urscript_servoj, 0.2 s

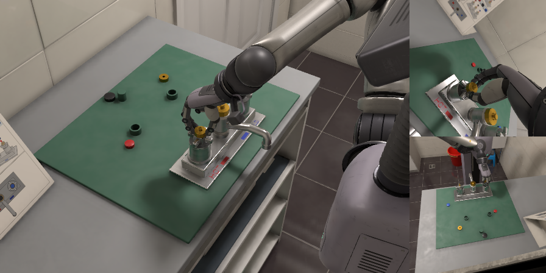R joints 164 47 37 134 -87 -57 75, 412 -114 123, -1 0 -100, 100 -1 -1, 18, tips 12 25 104, 20 55 105, 5 54 105, -8 35 47. Torso joints 611. Camera 148 544 815, 26 -66 -71, -93 -37 1
servoj([2.8680, 0.8267, 0.6428, 2.3468, -1.5206, -0.9956, 1.3110])
rq_move(200)
set_thumb([0.012, 0.025, 0.104])
set_index([0.020, 0.055, 0.105])
set_middle([0.005, 0.054, 0.105])
set_ring([-0.008, 0.035, 0.047])
set_torso([0.611])

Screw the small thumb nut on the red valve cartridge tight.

servoj([2.7269, 0.6288, 0.8067, 2.2637, -1.4573, -1.3432, 1.9290])
rq_move(246)
set_thumb([0.015, 0.042, 0.098])
set_index([0.018, 0.044, 0.102])
set_middle([0.005, 0.046, 0.102])
